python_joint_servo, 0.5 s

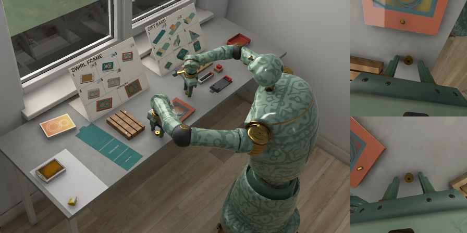R joints 102 34 -85 90 -132 110 -23, 601 -168 14, 0 0 -100, 69 -72 0, 51. L joints 119 34 -110 87 -108 89 -83, 615 191 17, 0 -1 -100, -95 31 -1, 50. Torso joints 131. Base. Camera 92 1467 1542, 23 -66 -71, -91 -41 9
right.servo_j([1.777, 0.587, -1.489, 1.567, -2.309, 1.918, -0.407])
right.gripper.move(0.051)
left.servo_j([2.073, 0.587, -1.923, 1.521, -1.883, 1.553, -1.454])
left.gripper.move(0.050)
torso.move(0.131)
base.move(0.000, 0.000, 0.000)

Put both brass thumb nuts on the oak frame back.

right.servo_j([1.772, 0.586, -1.489, 1.565, -2.311, 1.912, -0.406])
right.gripper.move(0.012)
left.servo_j([2.066, 0.586, -1.923, 1.516, -1.884, 1.547, -1.454])
left.gripper.move(0.012)
